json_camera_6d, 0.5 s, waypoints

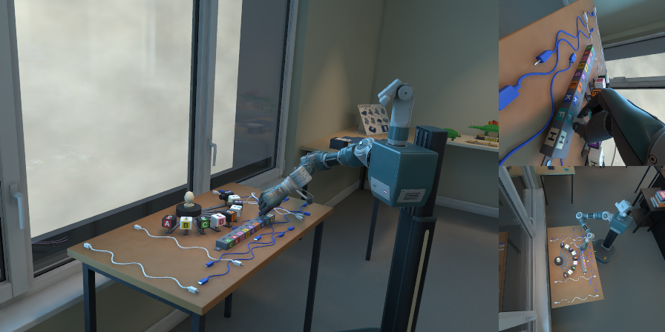R 56 198 1823, -49 64 60, -67 17 -73, 0, tips 18 36 124, 16 57 125, 6 45 62, -10 43 56, -22 42 51. Base. Camera 714, 7 -96 -26
{"arm": {"position": [0.056, 0.198, 1.823], "rotation": [0.564, 0.752, -0.341, -0.666, 0.169, -0.727], "gripper": 0.000, "thumb": [0.018, 0.036, 0.124], "index": [0.016, 0.057, 0.125], "middle": [0.006, 0.045, 0.062], "ring": [-0.010, 0.043, 0.056], "little": [-0.022, 0.042, 0.051]}, "base": [0.000, 0.000, 0.000]}

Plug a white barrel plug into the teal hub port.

{"arm": {"position": [0.059, 0.205, 1.825], "rotation": [0.568, 0.749, -0.342, -0.668, 0.177, -0.723], "gripper": 0.001, "thumb": [0.021, 0.064, 0.111], "index": [0.022, 0.027, 0.110], "middle": [0.006, 0.045, 0.063], "ring": [-0.010, 0.044, 0.055], "little": [-0.021, 0.041, 0.052]}, "base": [0.000, 0.000, 0.000]}
